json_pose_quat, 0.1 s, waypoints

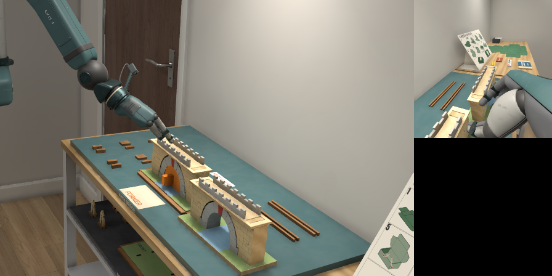R 461 551 218, -10 68 -73, 99 16 1, 20, tips 15 22 124, 15 71 125, 6 43 74. Base. Camera 1784 130 732, -87 35 -35, 35 93 7
{"arm": {"position": [0.461, 0.551, 0.218], "rotation": [0.275, -0.602, -0.709, -0.244], "gripper": 0.020, "thumb": [0.015, 0.022, 0.124], "index": [0.015, 0.071, 0.125], "middle": [0.006, 0.043, 0.074]}, "base": [0.000, 0.000, 0.000]}

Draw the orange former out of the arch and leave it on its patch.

{"arm": {"rotation": [0.272, -0.599, -0.714, -0.240], "index": [0.016, 0.072, 0.125], "middle": [0.006, 0.043, 0.073]}, "base": [-0.056, 0.000, 0.000]}
